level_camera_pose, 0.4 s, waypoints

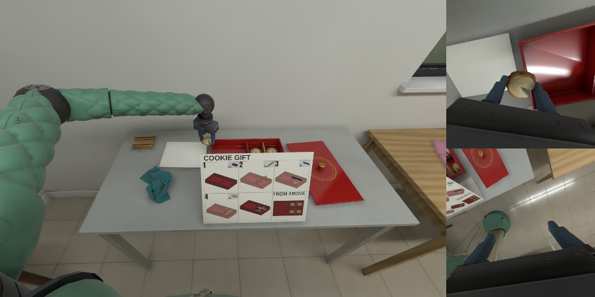R 639 181 181, 0 100 0, 99 0 -15, 110. L -81 641 676, 0 100 0, 91 0 -42, 54. Base. Head 9 46. Camera 1567, 0 72 69, 100 0 0
R660545295500600500599500485110 L480660419500600500591500458054 B500500500 E500500

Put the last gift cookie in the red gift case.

L516659407500600500577500436051
